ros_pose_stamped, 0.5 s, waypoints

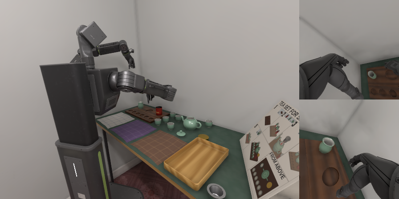R 595 -155 125, 1 0 -100, 100 6 1, 72, tips 12 -3 105, 20 81 105, 5 82 105, -8 34 56, -18 33 50. L 568 -17 440, 0 0 -100, -100 0 0, 81, tips 13 10 103, 18 -89 104, 3 -90 105, -11 -90 102, -24 -88 86. Base. Camera -581 -550 483, 91 31 -27, 30 -95 -6
right_pose: {position: {x: 0.5952, y: -0.1551, z: 0.1254}, orientation: {x: 0.684, y: 0.729, z: 0.005, w: 0.004}}
right_gripper: {position: 0.0721}
right_thumb: {thumb_x: 0.0125, thumb_y: -0.0033, thumb_z: 0.1046}
right_index: {index_x: 0.0203, index_y: 0.0813, index_z: 0.1053}
right_middle: {middle_x: 0.0050, middle_y: 0.0816, middle_z: 0.1054}
right_ring: {ring_x: -0.0085, ring_y: 0.0341, ring_z: 0.0556}
right_little: {little_x: -0.0183, little_y: 0.0328, little_z: 0.0503}
left_pose: {position: {x: 0.5681, y: -0.0172, z: 0.4396}, orientation: {x: 0.707, y: -0.707, z: -0.001, w: 0.001}}
left_gripper: {position: 0.0806}
left_thumb: {thumb_x: 0.0127, thumb_y: 0.0103, thumb_z: 0.1033}
left_index: {index_x: 0.0177, index_y: -0.0891, index_z: 0.1042}
left_middle: {middle_x: 0.0034, middle_y: -0.0895, middle_z: 0.1052}
left_ring: {ring_x: -0.0105, ring_y: -0.0901, ring_z: 0.1021}
left_little: {little_x: -0.0237, little_y: -0.0879, little_z: 0.0857}
base: {forward: 0.0000, left: 0.0000, turn_left: 0.000}

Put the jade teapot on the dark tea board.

right_pose: {position: {x: 0.4770, y: -0.3351, z: 0.1241}, orientation: {x: 0.757, y: 0.653, z: 0.004, w: 0.001}}
right_gripper: {position: 0.0723}
right_thumb: {thumb_x: 0.0125, thumb_y: -0.0032, thumb_z: 0.1046}
right_index: {index_x: 0.0202, index_y: 0.0815, index_z: 0.1053}
right_middle: {middle_x: 0.0049, middle_y: 0.0821, middle_z: 0.1053}
right_ring: {ring_x: -0.0085, ring_y: 0.0341, ring_z: 0.0549}
right_little: {little_x: -0.0181, little_y: 0.0329, little_z: 0.0498}
left_pose: {position: {x: 0.5680, y: -0.0175, z: 0.4395}, orientation: {x: 0.707, y: -0.707, z: -0.001, w: -0.001}}
base: {forward: 0.0002, left: 0.0000, turn_left: 0.000}
